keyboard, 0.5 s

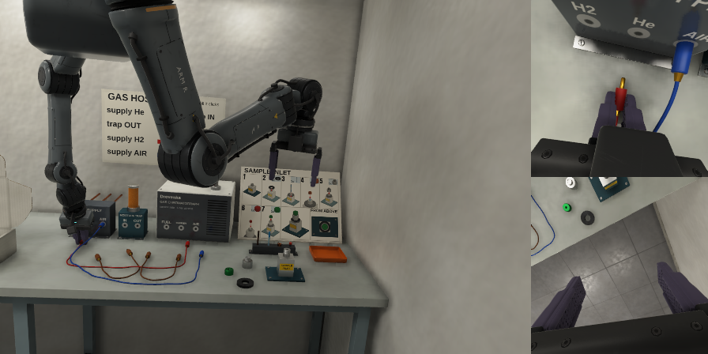R 85 203 941, -2 100 8, 98 4 -19, 94. L -603 555 1271, -4 91 41, 99 0 11, 13. Base. Camera 1373, 2 21 98, 100 -8 0

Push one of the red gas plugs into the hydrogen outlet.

L> a12 r32 w2 e1 x13
